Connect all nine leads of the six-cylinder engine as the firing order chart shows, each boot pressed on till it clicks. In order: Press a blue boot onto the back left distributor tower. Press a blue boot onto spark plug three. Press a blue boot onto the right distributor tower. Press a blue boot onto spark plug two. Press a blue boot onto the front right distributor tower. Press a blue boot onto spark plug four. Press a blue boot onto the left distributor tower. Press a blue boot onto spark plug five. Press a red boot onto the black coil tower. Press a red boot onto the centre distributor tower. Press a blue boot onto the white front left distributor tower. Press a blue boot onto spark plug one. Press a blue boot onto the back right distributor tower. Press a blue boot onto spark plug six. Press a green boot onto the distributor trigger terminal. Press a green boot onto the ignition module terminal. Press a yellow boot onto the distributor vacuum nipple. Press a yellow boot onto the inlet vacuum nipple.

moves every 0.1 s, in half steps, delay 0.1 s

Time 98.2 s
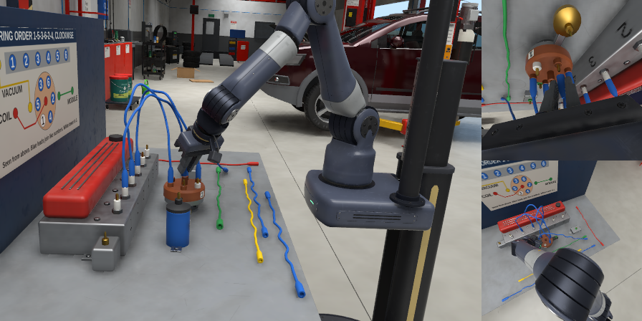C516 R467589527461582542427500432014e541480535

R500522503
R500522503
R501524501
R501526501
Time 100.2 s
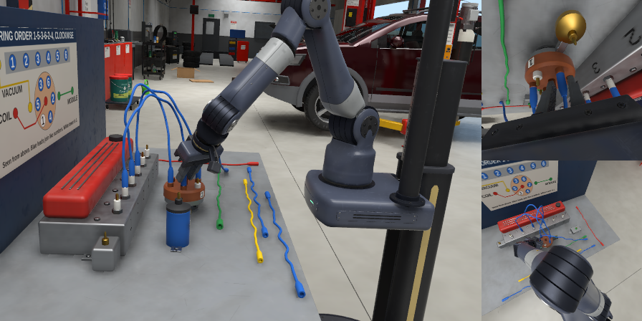C516 R467594528460581543427500432023e538483533

R514472488500498500500
R522456483499498499500
R529444481496492496500
R534440485491482492500
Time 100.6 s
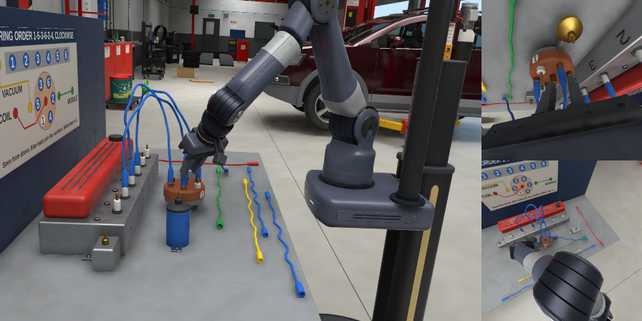C516 R471587524460582541428500431023e543480534

R534446496490474487500
R534452508487466482500
R536458518484462479500
R536462526485460478500
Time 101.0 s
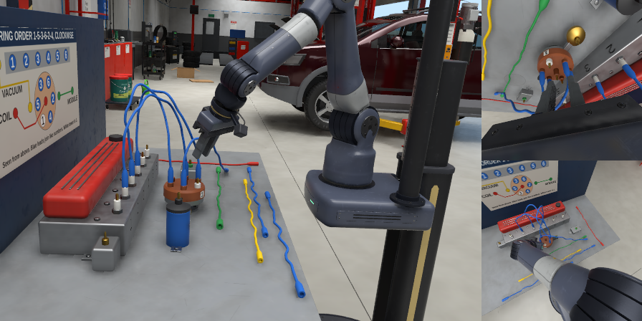C516 R479575524462589525445500416023e556471543

R535466533488456475500
R533472540491456475500
R533478546494458475500
R532482550494458475500
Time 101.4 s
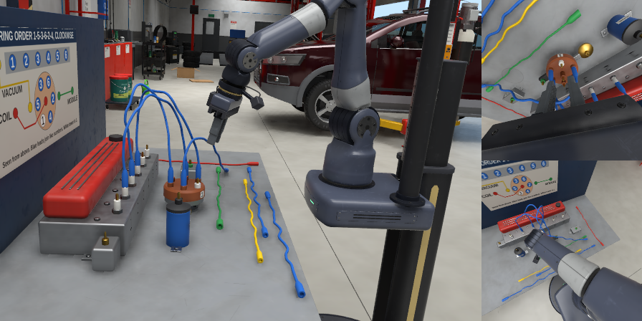C516 R486568532474596507475500403023e567467554

R529486556497458475500
R525490563499456475500
R524494567502456474500
R521498573504458476500
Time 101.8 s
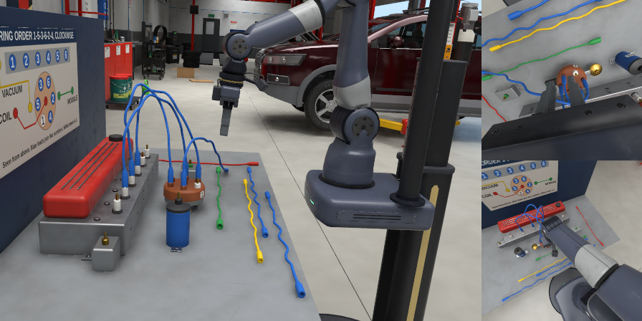C516 R493566546495600499512500401023e569466559

R517502577507456476500
R514508580508456477500
R512512583509456479500
R509516586512456479500
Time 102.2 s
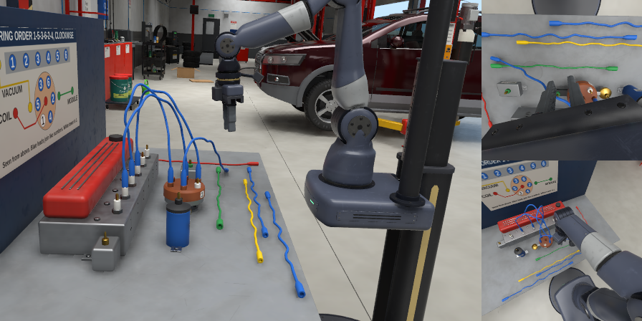C516 R496567562509599503540499408023e565467561

R503522589514456480500
R500528589514456483500
R499534591515454484500
R498540589518454487500
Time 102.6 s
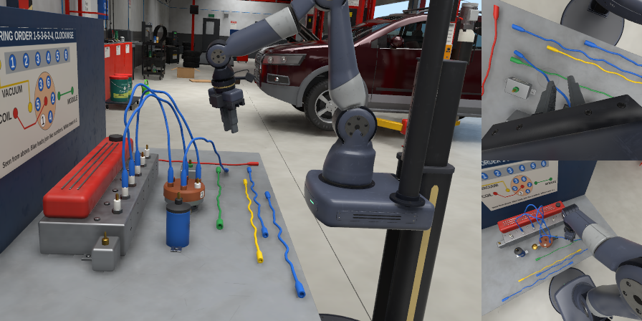C516 R496572581520596517568499427023e557469564

R495546586520454488500
R492552586520454488500
R492562584520454491500
R493570579521454492500
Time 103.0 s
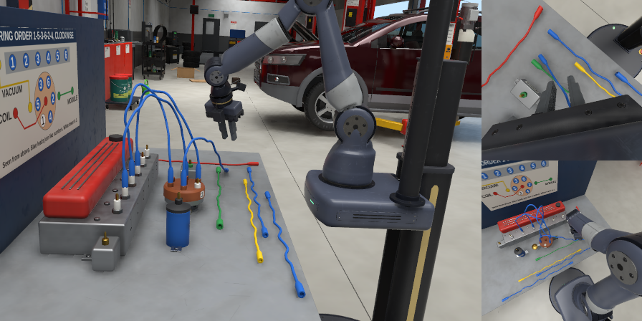C516 R495583600520591537588499453023e547473568

R493576571520454494500
R493574560517458497500
R494562544514466500500
R496544527510476501500
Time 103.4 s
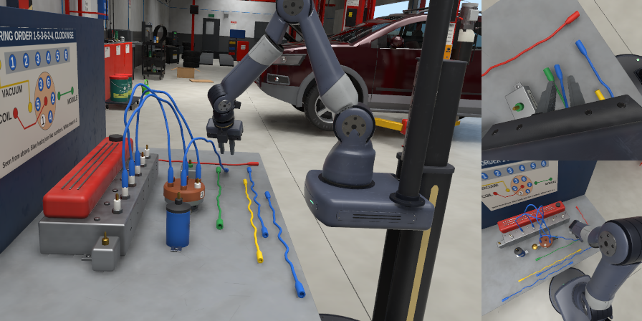C516 R494599615510584553599499483023e536479573

R499526513507486501500
hold
hold
hold
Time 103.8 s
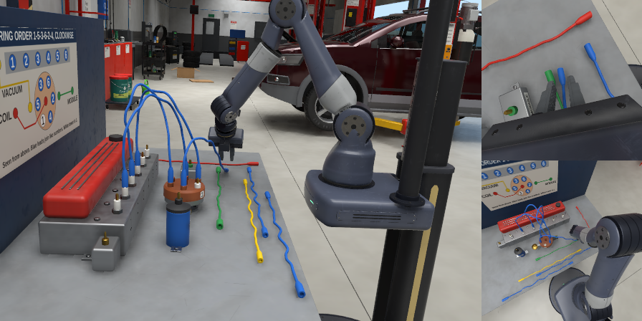C516 R493604618505582557600500492023e532483574

R500500500
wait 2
R499500501
hold
R501498501
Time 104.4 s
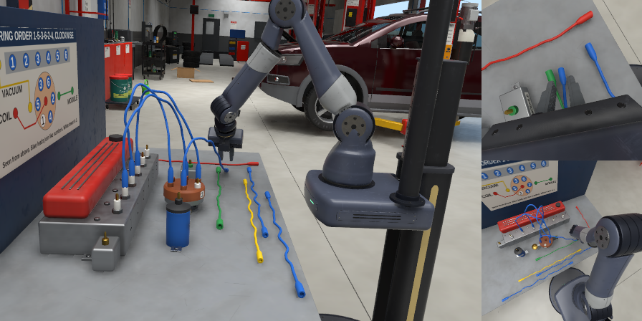C516 R493604618505582557600500492023e532483575

hold
hold
R500514497
R501530496
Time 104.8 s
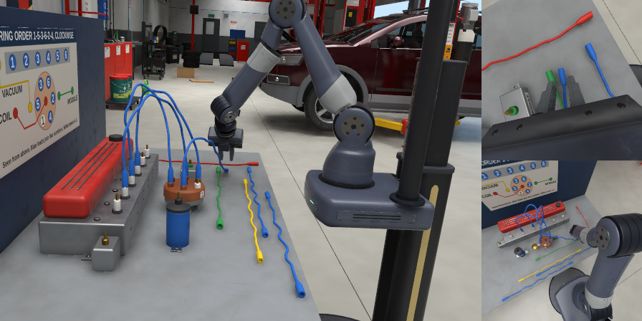C516 R493604618505582557600500492023e532483575

R500544494
R503550494
R501540499
R503526503
